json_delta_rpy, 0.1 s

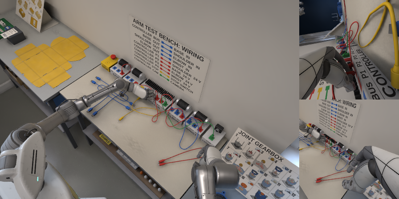R 562 -331 1123, -12 32 -94, 93 37 0, 12, tips 15 31 134, 17 71 135, 7 47 80, -11 43 71. L 852 186 869, 86 -21 -46, 19 98 -9, 0, tips 18 -42 120, 19 -63 124, 7 -49 68, -11 -46 60. Base. Camera 132 -455 2058, 44 42 -79, 69 -73 0

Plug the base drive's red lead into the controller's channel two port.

{"right": {"grip": 0.11}, "left": {"position": {"x": 0.4, "y": -0.2, "z": -0.8}}}
